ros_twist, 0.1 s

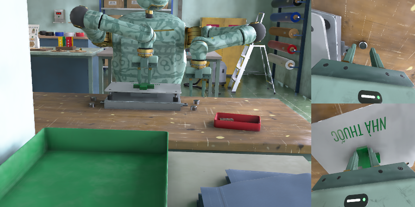R 426 4 94, -1 -1 -100, 0 100 -1, 30. L 392 238 47, 0 0 -100, 0 100 0, 42. Base. Camera 1954 113 377, -97 -4 -24, -4 100 2

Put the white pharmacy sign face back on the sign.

right_twist: {linear: {x: -0.005, y: -0.003, z: -0.029}, angular: {x: 0.00, y: 0.00, z: 0.00}}
right_gripper: {position: 0.020}
left_twist: {linear: {x: 0.000, y: 0.000, z: 0.000}, angular: {x: 0.00, y: 0.00, z: 0.00}}
left_gripper: {position: 0.042}
cmd_vel: {linear: {x: 0.000, y: 0.000}, angular: {z: 0.00}}
